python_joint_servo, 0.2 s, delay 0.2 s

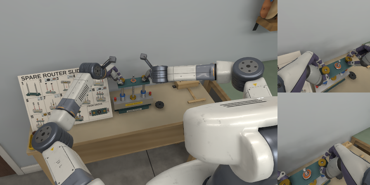R joints 102 20 -113 83 -130 63 -38, 731 -60 225, 45 40 -80, 66 -75 0, 11, tips 11 30 123, 16 66 126, 7 45 63, -10 43 56, -22 42 51. L joints 73 26 -63 64 83 -52 32, 736 67 224, -9 -60 -80, -99 15 0, 12, tips 15 -28 125, 15 -64 125, 7 -45 63, -11 -43 56, -22 -42 51. Torso joints 683. Base. Camera -32 203 890, 69 -21 -70, -26 -97 4
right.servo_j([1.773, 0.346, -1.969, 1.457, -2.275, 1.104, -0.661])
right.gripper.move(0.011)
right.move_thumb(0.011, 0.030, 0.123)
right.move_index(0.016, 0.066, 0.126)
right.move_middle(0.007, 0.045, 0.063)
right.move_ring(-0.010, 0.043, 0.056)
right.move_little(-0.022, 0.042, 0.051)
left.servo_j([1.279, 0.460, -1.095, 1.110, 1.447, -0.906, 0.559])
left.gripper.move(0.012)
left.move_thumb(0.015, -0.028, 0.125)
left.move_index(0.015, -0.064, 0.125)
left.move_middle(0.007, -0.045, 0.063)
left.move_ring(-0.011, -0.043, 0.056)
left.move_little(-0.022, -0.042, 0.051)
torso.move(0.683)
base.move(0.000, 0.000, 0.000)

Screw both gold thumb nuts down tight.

right.servo_j([1.773, 0.341, -1.970, 1.462, -2.275, 1.124, -0.642])
right.gripper.move(0.010)
right.move_thumb(0.011, 0.029, 0.123)
right.move_index(0.016, 0.068, 0.126)
right.move_middle(0.007, 0.045, 0.062)
right.move_ring(-0.010, 0.044, 0.056)
left.servo_j([1.281, 0.463, -1.095, 1.116, 1.445, -0.909, 0.564])
left.gripper.move(0.000)
left.move_thumb(0.015, -0.027, 0.125)
left.move_index(0.015, -0.065, 0.125)
left.move_little(-0.021, -0.041, 0.051)
